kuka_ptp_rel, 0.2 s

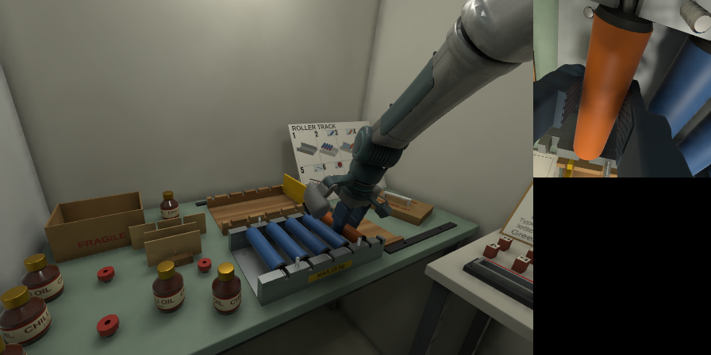R joints 27 12 117 12 36 -34, 492 -200 38, 28 0 -96, 3 100 0, 33. Torso joints 22. Base. Camera 117 223 377, 82 -46 -34, -48 -88 3

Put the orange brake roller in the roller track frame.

PTP_REL {A1 -0.08, A2 -0.06, A3 0.08, A4 0.15, A5 0.05, A6 -0.03}
GRIP(47.5)
